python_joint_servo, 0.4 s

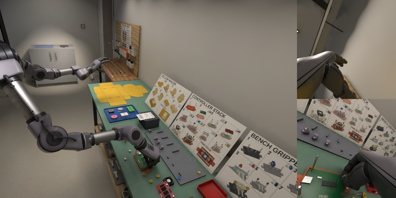R joints 5 39 72 16 -51 42, 462 -635 32, -1 1 -100, 73 -69 -1, 3, tips 15 36 124, 21 55 126, 5 53 124, -12 42 56, -28 39 51. L joints 43 8 44 159 -29 -167, 817 218 288, 97 4 -23, -23 26 -94, 96, tips 15 12 123, 26 -105 124, 5 -106 125, -16 -106 122, -40 -102 103. Torso joints 538. Base. Camera -76 -1029 727, 69 57 -44, 66 -75 7
right.servo_j([0.087, 0.680, 1.251, 0.277, -0.893, 0.728])
right.gripper.move(0.003)
right.move_thumb(0.015, 0.036, 0.124)
right.move_index(0.021, 0.055, 0.126)
right.move_middle(0.005, 0.053, 0.124)
right.move_ring(-0.012, 0.042, 0.056)
right.move_little(-0.028, 0.039, 0.051)
left.servo_j([0.752, 0.144, 0.766, 2.770, -0.501, -2.909])
left.gripper.move(0.096)
left.move_thumb(0.015, 0.012, 0.123)
left.move_index(0.026, -0.105, 0.124)
left.move_middle(0.005, -0.106, 0.125)
left.move_ring(-0.016, -0.106, 0.122)
left.move_little(-0.040, -0.102, 0.103)
torso.move(0.538)
base.move(0.000, 0.000, 0.000)

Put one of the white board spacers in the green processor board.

right.servo_j([0.091, 0.673, 1.239, 0.269, -0.883, 0.727])
right.gripper.move(0.002)
right.move_thumb(0.015, 0.035, 0.124)
right.move_index(0.021, 0.055, 0.125)
right.move_middle(0.005, 0.054, 0.124)
right.move_ring(-0.012, 0.041, 0.056)
left.servo_j([0.752, 0.144, 0.766, 2.769, -0.501, -2.908])
